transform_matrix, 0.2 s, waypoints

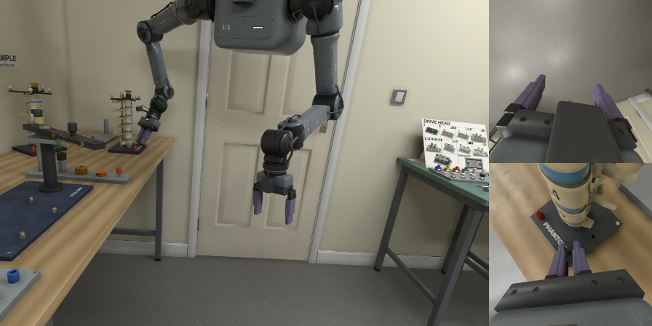R 93 -539 853, 56 8 -83, 14 -99 0, 14. L 273 301 842, 0 11 -99, -5 -99 -11, 94. Base. Camera 960 623 1213, -81 -51 -29, -56 82 11
right matrix: 0.818 0.142 0.557 0.093 0.120 -0.990 0.076 -0.539 0.563 0.005 -0.827 0.853; gripper: 0.014
left matrix: 0.999 -0.051 0.003 0.273 -0.051 -0.993 0.106 0.301 -0.002 -0.106 -0.994 0.842; gripper: 0.094
base: 0.000 0.000 0.000

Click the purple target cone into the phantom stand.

right matrix: 0.817 0.142 0.558 0.093 0.119 -0.990 0.078 -0.538 0.564 0.002 -0.826 0.856; gripper: 0.025
left matrix: 0.999 -0.051 0.003 0.273 -0.051 -0.993 0.106 0.301 -0.002 -0.106 -0.994 0.841
